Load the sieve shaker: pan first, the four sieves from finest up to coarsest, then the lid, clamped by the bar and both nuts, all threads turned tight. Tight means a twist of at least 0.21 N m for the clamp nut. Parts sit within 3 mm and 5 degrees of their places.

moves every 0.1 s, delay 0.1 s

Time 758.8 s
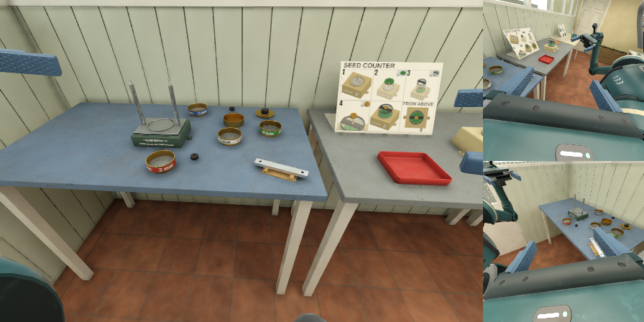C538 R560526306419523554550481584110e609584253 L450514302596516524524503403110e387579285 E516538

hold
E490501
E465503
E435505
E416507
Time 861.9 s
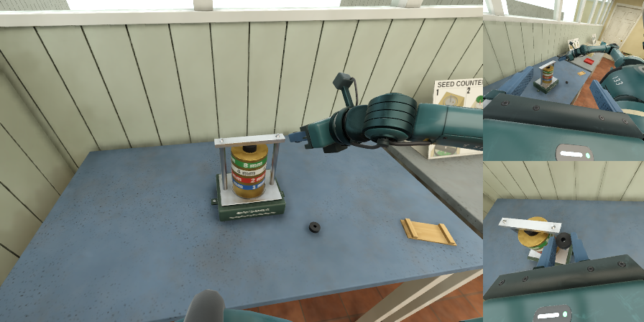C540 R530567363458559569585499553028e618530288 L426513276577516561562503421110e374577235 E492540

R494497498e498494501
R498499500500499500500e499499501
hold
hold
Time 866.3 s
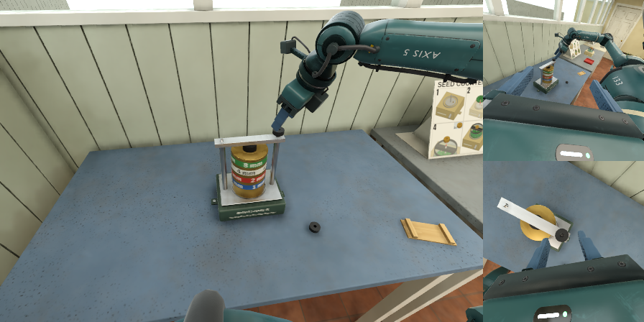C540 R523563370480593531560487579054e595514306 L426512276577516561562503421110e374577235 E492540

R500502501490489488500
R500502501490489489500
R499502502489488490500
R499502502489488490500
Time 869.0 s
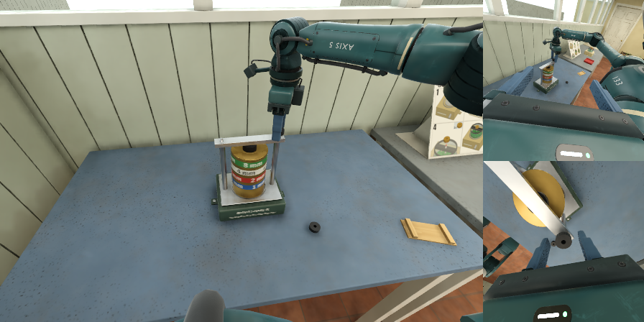C540 R522573371500600500529500596054e574517317 L426512276577516561562503421110e374577235 E492540

hold
hold
hold
hold
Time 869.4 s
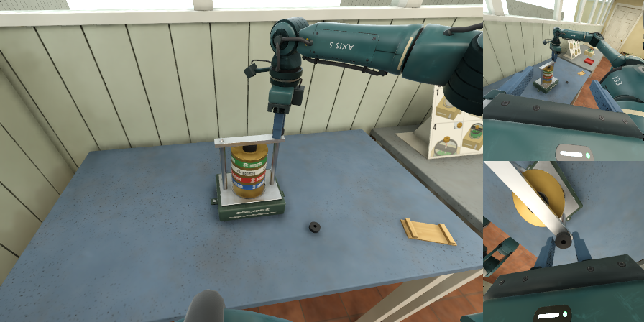C540 R522573371500600500529500596028e574517317 L426512276577516561562503421110e374577235 E492540

hold
hold
hold
R500501500500523500500e499494498
R500502500500546500500
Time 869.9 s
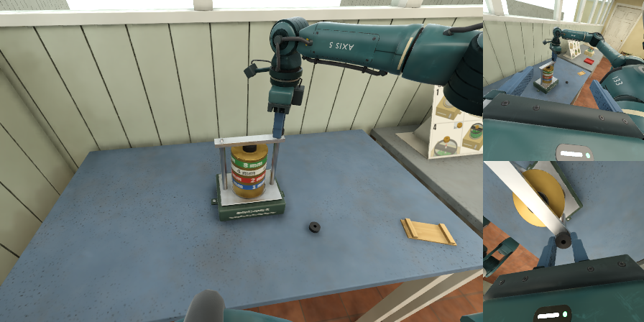C540 R522573371500600500541500591028e574516317 L426512276577516561562503421110e374577235 E492540

R500502500500555500500
R500503501501556500500
R500503501501555500500
R500503501501555500500
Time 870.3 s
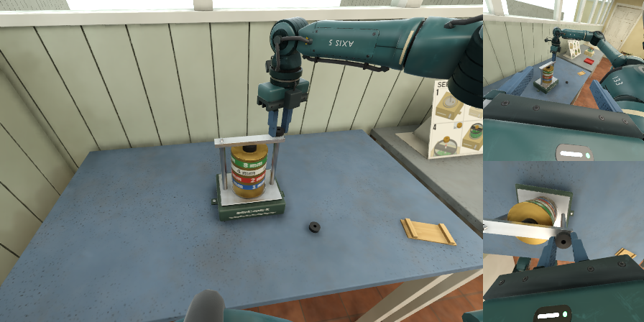C540 R522573371500600500595500531028e573514317 L426512276577516561562503421110e374577235 E492540

R501503501500556500500
R501503501500555500500e497492498
R501503501500555500500
R501502501500555500500
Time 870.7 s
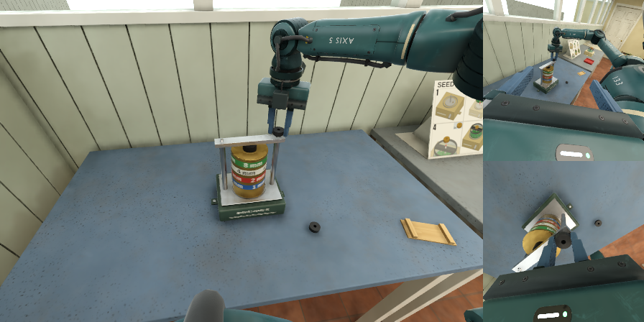C540 R522573371500600499581500441028e572511316 L426513276577516561562503421110e374577235 E492540

R501501501501555499500
R501501501501556499500
R501500501500556500500
R501499501500556500500
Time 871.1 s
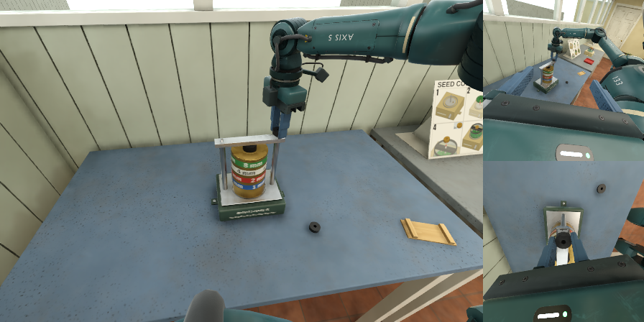C540 R522573371500600499520499402028e571508315 L426513276577516561562503421110e374577235 E492540

R501498501501555499500
R501498501501551500500e495489496
R501497501501532500500
hold
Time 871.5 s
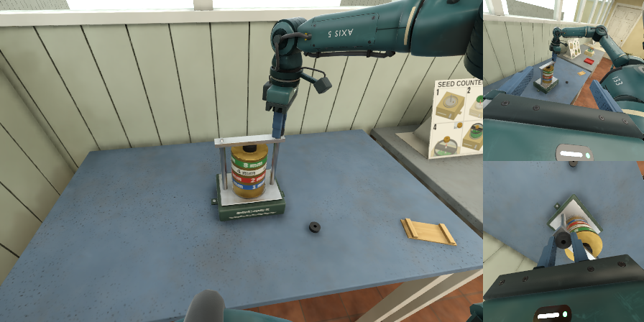C540 R522573371500600499454499411028e569505314 L426512276577516561562503421110e374577235 E492540

R501497501500502500500
hold
hold
R501497500501499499510
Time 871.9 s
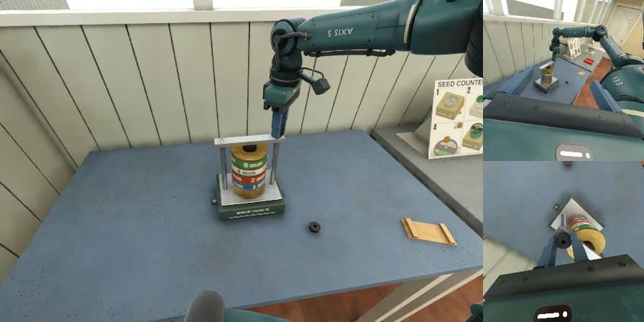C540 R521573371500600499452499412028e569505314 L426512276577516561562503421110e374577235 E492540

hold
R501497500500500500500
R500500500
R500501500500496500500
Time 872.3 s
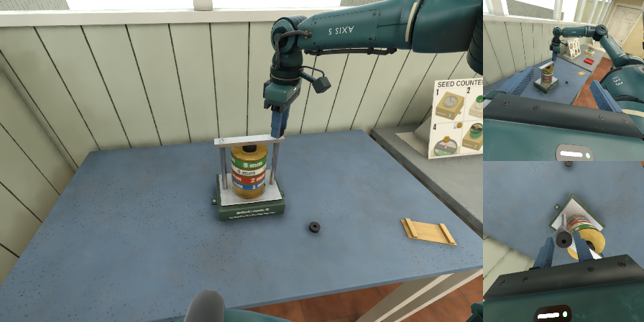C540 R522572371500600500452500413038e569505314 L426512276577516561562503421110e374577235 E492540

R500501500500476500500
R500502500500456500500
R500502500500448500500
R499501500500446500500
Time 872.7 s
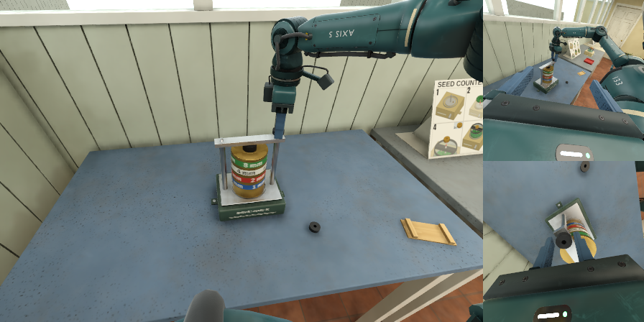C540 R522572371500600500504500400038e571507314 L426512276577516561562503421110e374577235 E492540

R499501500500445500500
R500501500500445500500
R500501500500445500500
R500500500500446500500e501504502
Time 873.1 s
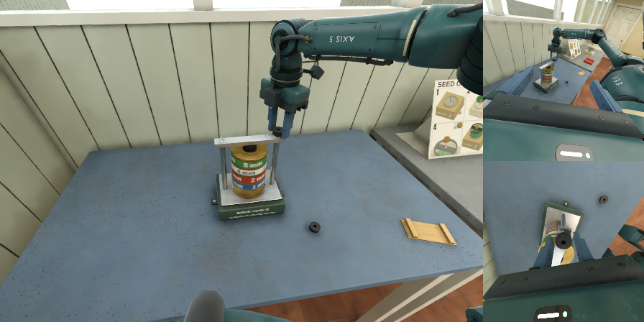C540 R522573371500600500576500435038e573511315 L426512276577516561562503421110e374577235 E492540

R500500500500446499500
R499500500500446500500
R500500500499446500500
R500500500500446500500
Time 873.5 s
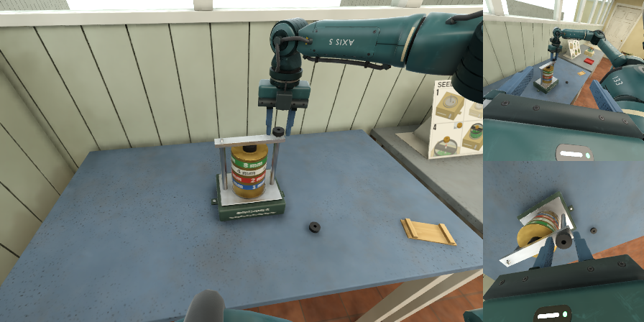C540 R522573371500600499599500512038e573514316 L426512276577516561562503421110e374577235 E492540

R500500500500445500500
R500500500500446500500
R500500501500446500500e500503501
R500500500500446500500
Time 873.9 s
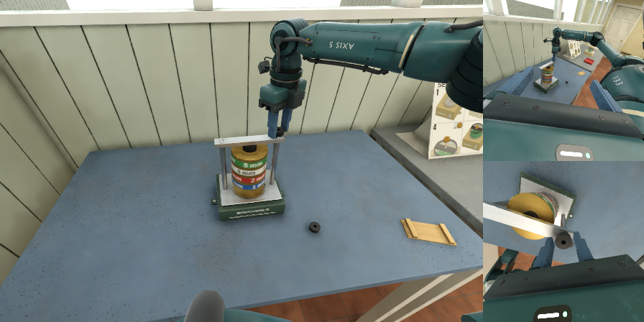C540 R522573371500600500559500581038e574516317 L426512276577516561562503421110e374577235 E492540

R500499500500446500500
R500500500499446500500
R500501500499446500500
R500500500500445500500
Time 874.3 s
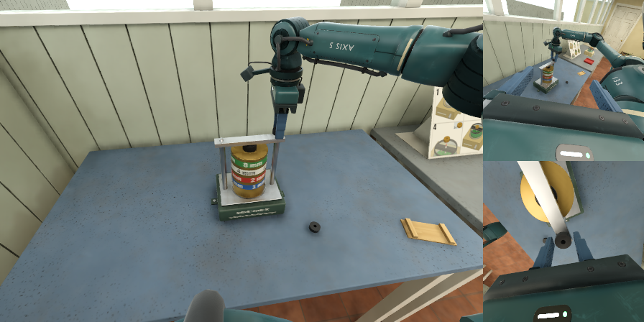C540 R522573371500600499470500596038e575518317 L426512276577516561562503421110e374577235 E492540

R500500500500446500500e500502501
R500500500500446500500
R499500500500445500500
R500500500500445499500
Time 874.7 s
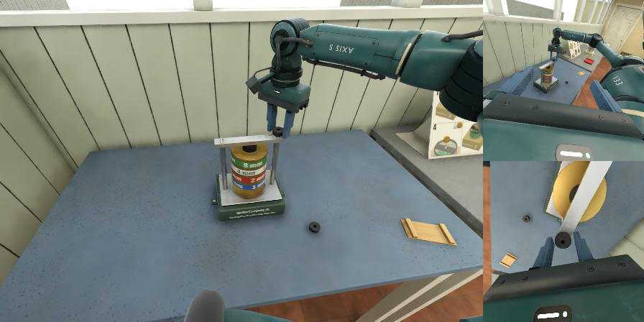C540 R522573371500600500415500552038e575520318 L426512276577516561562503421110e374577235 E492540

R500500500500446499500
R500500500499446500500
R500500500499445500500e500501500
R500500500500449500500
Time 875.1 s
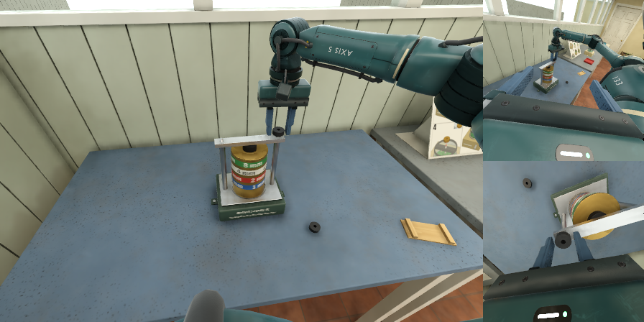C540 R522573371500600500407500464038e575522318 L426512276577516561562503421110e374577235 E492540

R499500500500468500500
hold
hold
R500500500500500500477
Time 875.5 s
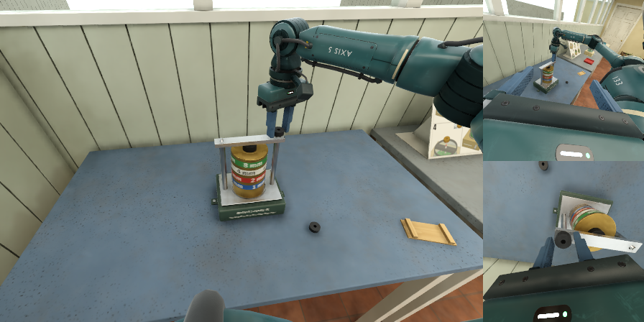C540 R522573371500600499415500447038e575522318 L426512276577516561562503421110e374577235 E492540

hold
hold
hold
R500500500500504500500
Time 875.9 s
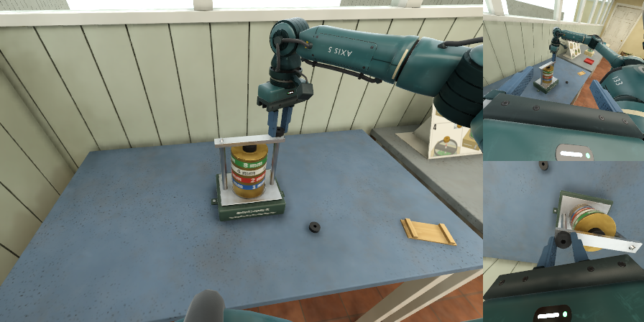C540 R522573371500600499415500447028e575522318 L426512276577516561562503421110e374577235 E492540

R500500500500524500500
R500500500500544500500
R500500500501554500500
R500500500501555500500e500495499
